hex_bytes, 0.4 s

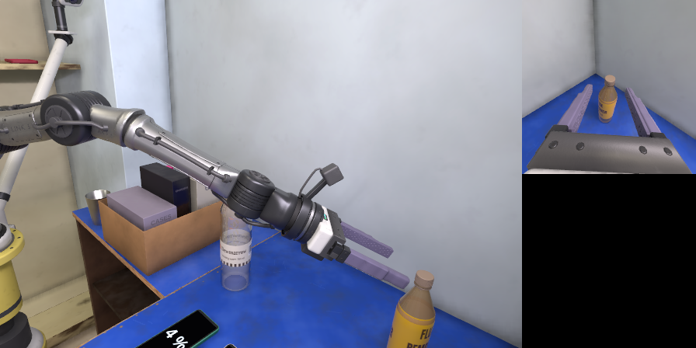R 209 288 404, 90 42 -7, -8 0 -100, 62. Camera 518, 1 35 94, 100 -4 0

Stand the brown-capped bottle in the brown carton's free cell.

80280983D80080080038A
